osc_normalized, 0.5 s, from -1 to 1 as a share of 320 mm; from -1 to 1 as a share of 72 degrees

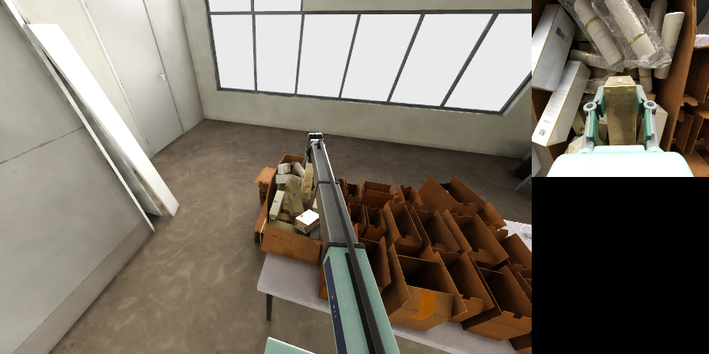R 1023 194 261, 25 2 -97, 5 -100 0, 42. Base. Camera 37 193 974, 74 21 -64, 27 -96 0

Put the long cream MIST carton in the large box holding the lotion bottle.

[0.002, 0.000, -0.048, -0.001, 0.002, 0.000, 0.35, 0.000, 0.000, 0.000]
